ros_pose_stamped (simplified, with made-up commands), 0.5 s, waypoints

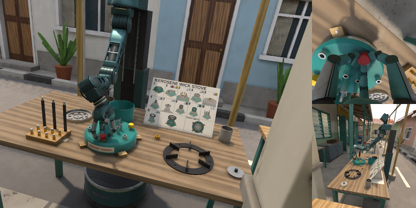R 541 173 80, 0 -1 -100, 17 -98 1, 26, tips 0 -22 151, 19 11 152, -18 10 151. Base. Camera 1279 621 595, -89 -26 -36, -32 94 12
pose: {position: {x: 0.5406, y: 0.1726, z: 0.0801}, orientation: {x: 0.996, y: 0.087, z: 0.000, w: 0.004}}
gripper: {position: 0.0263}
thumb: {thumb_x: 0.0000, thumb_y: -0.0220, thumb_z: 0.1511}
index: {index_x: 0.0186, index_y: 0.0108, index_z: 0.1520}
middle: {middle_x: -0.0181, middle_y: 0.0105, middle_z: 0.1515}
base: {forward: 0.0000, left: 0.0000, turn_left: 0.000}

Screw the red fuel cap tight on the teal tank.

pose: {position: {x: 0.5399, y: 0.1722, z: 0.0812}, orientation: {x: 0.911, y: -0.412, z: 0.000, w: 0.005}}
gripper: {position: 0.0113}
thumb: {thumb_x: 0.0000, thumb_y: -0.0131, thumb_z: 0.1473}
index: {index_x: 0.0052, index_y: 0.0035, index_z: 0.1460}
middle: {middle_x: -0.0058, middle_y: 0.0033, middle_z: 0.1459}
base: {forward: 0.0001, left: 0.0000, turn_left: 0.000}
